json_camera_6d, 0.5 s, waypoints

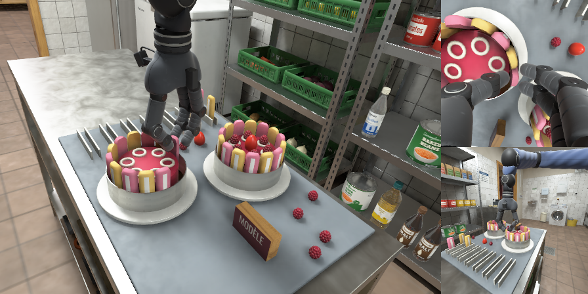R -91 -18 610, -7 81 58, 59 -43 68, 14, tips 0 -19 176, 15 17 178, -15 18 178. Base. Camera 434, 9 -83 -55
{"arm": {"position": [-0.091, -0.018, 0.610], "rotation": [-0.801, -0.396, 0.449, 0.594, -0.432, 0.679], "gripper": 0.014, "thumb": [0.000, -0.019, 0.176], "index": [0.015, 0.017, 0.178], "middle": [-0.015, 0.018, 0.178]}, "base": [0.000, 0.000, 0.000]}

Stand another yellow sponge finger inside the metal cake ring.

{"arm": {"position": [-0.083, -0.076, 0.614], "rotation": [-0.982, -0.172, 0.076, 0.162, -0.569, 0.806], "gripper": 0.020, "thumb": [0.000, -0.022, 0.176], "index": [0.015, 0.021, 0.178], "middle": [-0.015, 0.020, 0.178]}, "base": [0.000, 0.000, 0.000]}
